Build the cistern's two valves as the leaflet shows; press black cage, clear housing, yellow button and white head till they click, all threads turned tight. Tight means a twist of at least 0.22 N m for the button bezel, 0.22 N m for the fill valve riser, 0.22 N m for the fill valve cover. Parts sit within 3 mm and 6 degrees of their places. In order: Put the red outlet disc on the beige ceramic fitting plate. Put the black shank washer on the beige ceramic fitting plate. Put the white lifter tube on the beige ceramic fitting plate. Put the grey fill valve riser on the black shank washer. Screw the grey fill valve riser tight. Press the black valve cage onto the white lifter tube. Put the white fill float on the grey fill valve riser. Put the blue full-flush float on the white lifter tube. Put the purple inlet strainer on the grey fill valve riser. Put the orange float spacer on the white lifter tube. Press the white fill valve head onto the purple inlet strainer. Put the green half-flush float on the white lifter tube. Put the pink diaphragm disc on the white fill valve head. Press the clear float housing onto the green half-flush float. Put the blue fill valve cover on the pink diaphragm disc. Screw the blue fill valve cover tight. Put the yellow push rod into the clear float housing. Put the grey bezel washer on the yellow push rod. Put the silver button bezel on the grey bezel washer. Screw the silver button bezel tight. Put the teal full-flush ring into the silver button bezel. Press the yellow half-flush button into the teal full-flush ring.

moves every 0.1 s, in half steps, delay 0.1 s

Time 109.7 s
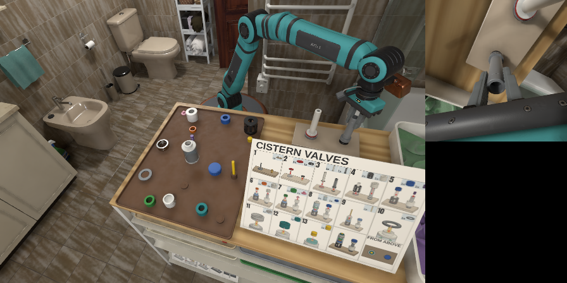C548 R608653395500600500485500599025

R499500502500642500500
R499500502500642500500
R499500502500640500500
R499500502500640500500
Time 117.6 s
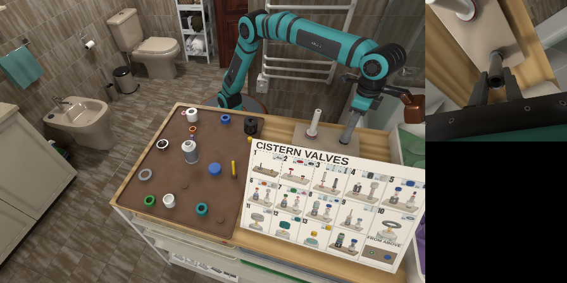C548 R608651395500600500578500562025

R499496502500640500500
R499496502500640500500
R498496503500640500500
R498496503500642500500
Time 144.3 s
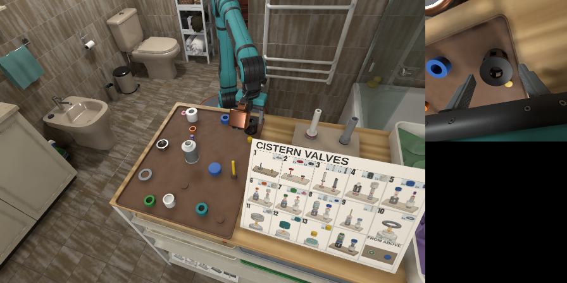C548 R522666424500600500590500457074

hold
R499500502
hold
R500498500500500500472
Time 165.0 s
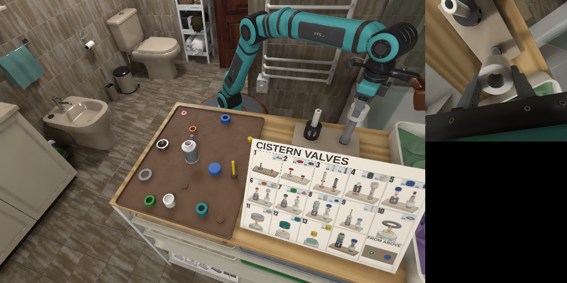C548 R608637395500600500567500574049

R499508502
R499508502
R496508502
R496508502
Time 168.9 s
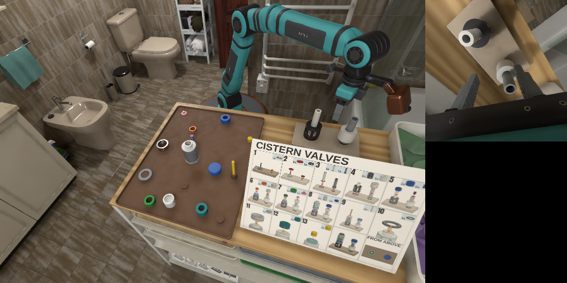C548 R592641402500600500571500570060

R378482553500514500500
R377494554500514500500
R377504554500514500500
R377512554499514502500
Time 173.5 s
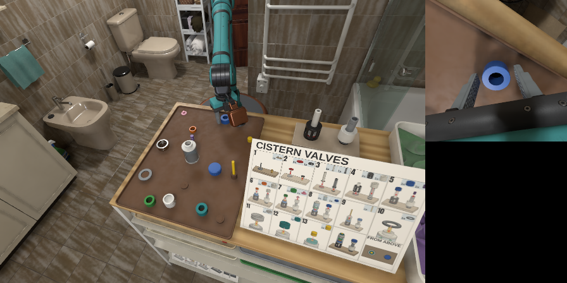C548 R495679442500600500592500539050

R501498503
hold
hold
R501488503
R502474501
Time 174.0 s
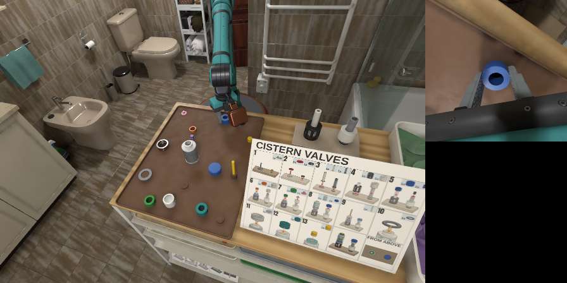C548 R495678442500600500592500539043

R503452499
R508434498
R528420489500496500500
R552414480500492500500
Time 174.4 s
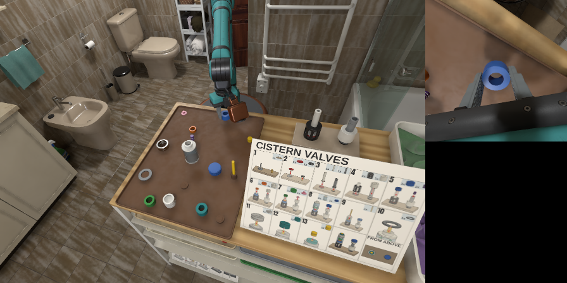C548 R497669441500600500592500540043

R578416467500488500500
R595420461500486500500
R606428456501484498500
R611434455501484498500
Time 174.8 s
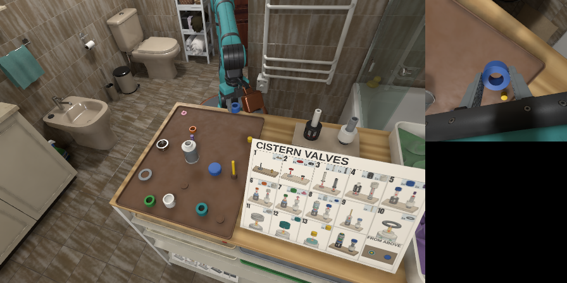C548 R511655435499600500588501547043

R615440452501484498500
R618446452501484498500
R618450452498482499500
R619452450498482499500
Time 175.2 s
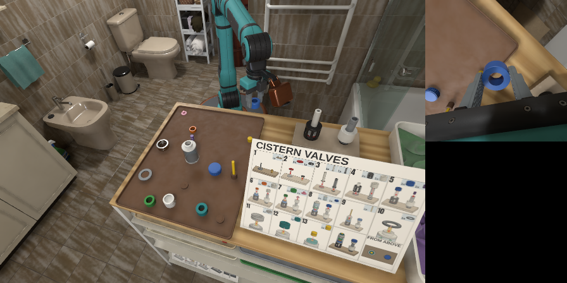C548 R531646427499600500583500555043

R619456450499482497500
R621460449501482498500
R621466449501482498500
R624470448500482500500
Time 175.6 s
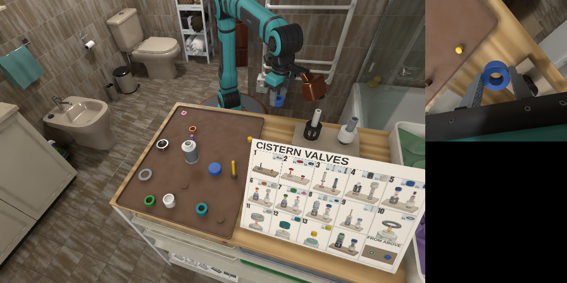C548 R552639418499600500577500564043

R621476449498482499500
R618484452499484497500
R603496457499486497500
R584506464501488498500
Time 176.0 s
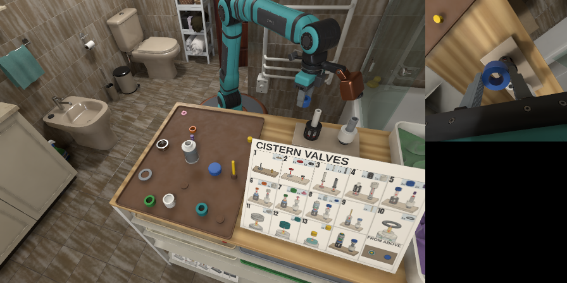C548 R572636410500600500570500571043

R558512477500490500500
R534512486
R516506493
R505502499
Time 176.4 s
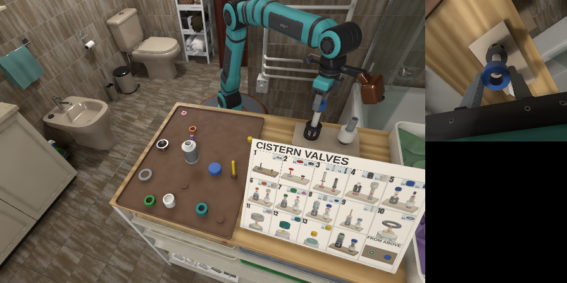C548 R580638406499600500567500574043

hold
hold
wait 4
R495496501
hold
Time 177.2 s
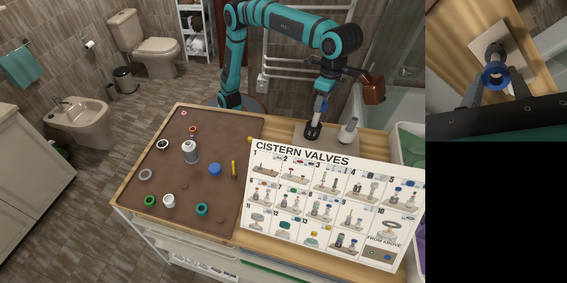C548 R581639406500600500567500574043

R495496501
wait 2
R497500501
R497504501
R497508501
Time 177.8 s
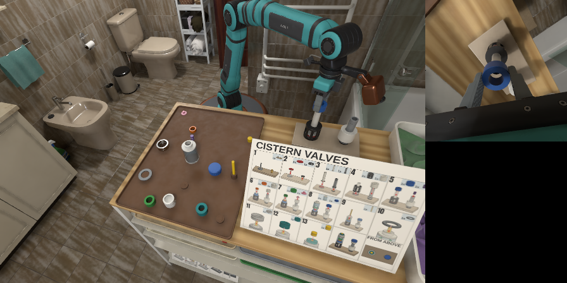C548 R580639406500600500567500574043

R498508503
R498508503
R498508503
R497510501
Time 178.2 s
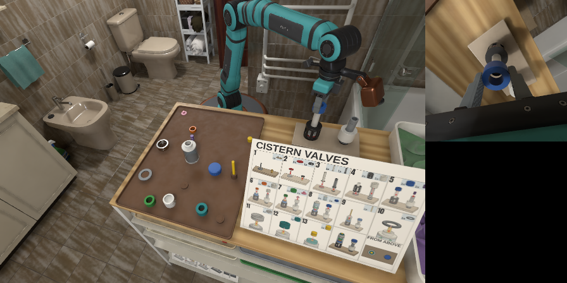C548 R580641406500600500567500574043

R497510501
R499508502
hold
hold
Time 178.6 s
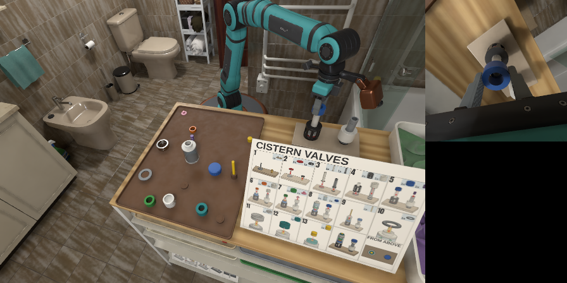C548 R580643406500600500567500574043

hold
R497504501
R496516502
R496534502
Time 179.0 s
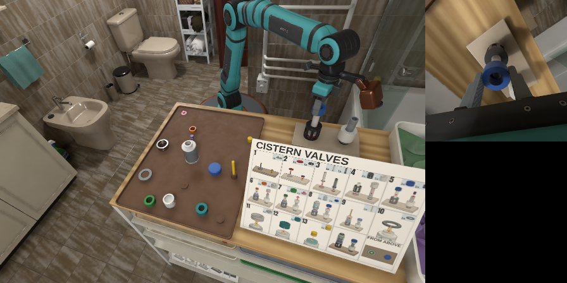C548 R580644406500600500567500574043

R496550502
R499558502
R499556502
R499546502
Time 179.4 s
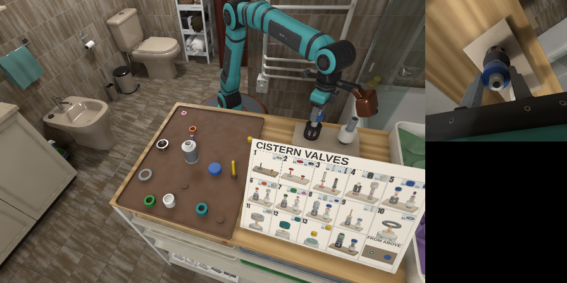C548 R580653406500600500567500574043

R497536501
R497524501
R497516501
hold
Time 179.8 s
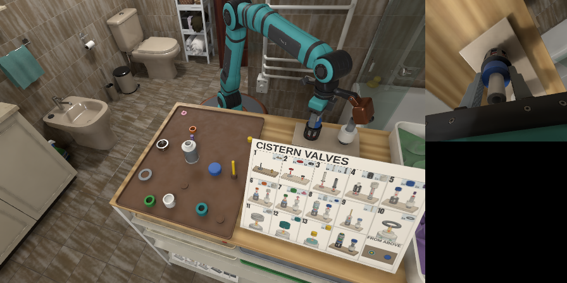C548 R580659406500600500567500574043

R498502503500500500512
hold
hold
hold
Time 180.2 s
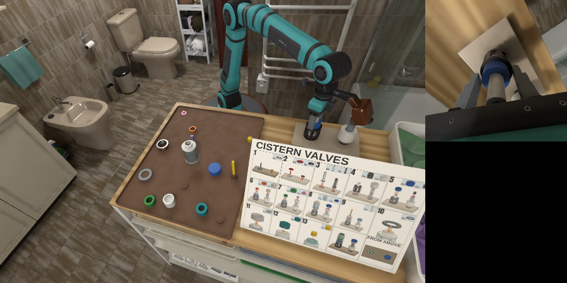C548 R580659406499600500567500574055

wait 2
R497486501
R497470501
R495442501
R491418504
R476396504
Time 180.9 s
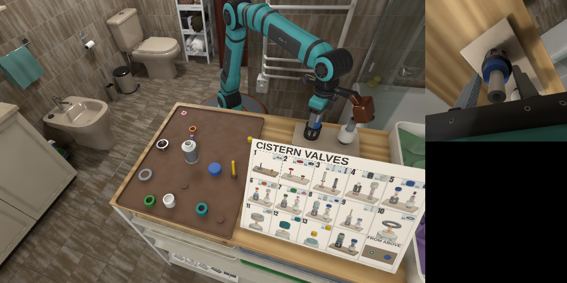C548 R580654406499600500567500574055

R459386506
R433396507
R410414509500500500478
R387444514
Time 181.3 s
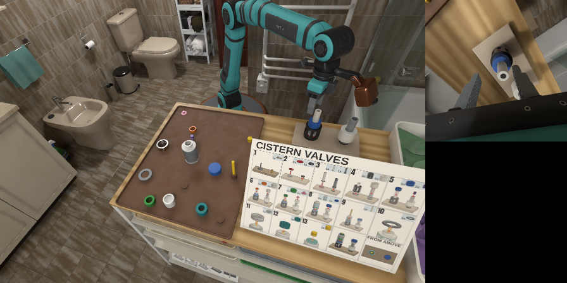C548 R573636407500600500567500574055

R374468516
R364494517500500500500
R362510516
R362524516
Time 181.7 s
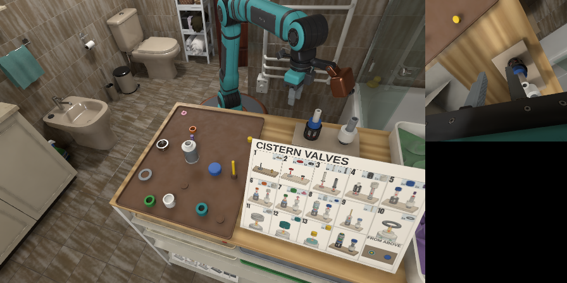C548 R552631409500600500567500574033

R365534515
R367542516
R369546517
R371550516
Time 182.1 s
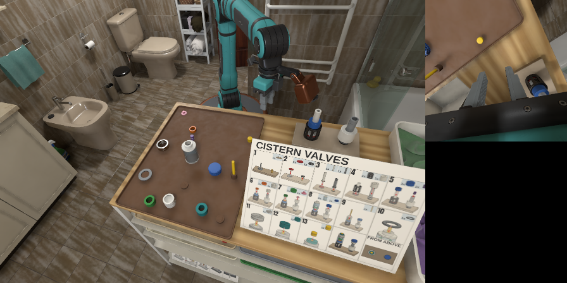C548 R529637411501600500567500574033

R372554515
R372556515
R372558515
R374558516
